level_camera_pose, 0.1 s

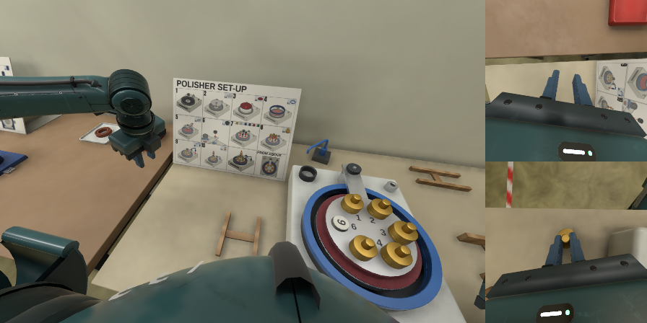R 464 449 -13, 2 85 -53, -100 0 -4, 15. L -262 334 345, -30 94 17, 46 -1 89, 27. Base. Head 12 45. Camera 1267, 0 71 71, 100 0 0
R616612247502585447400500496015 L434583336470594517546499589027 B500500500 E500500

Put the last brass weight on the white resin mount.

R616610247502585447400500496000
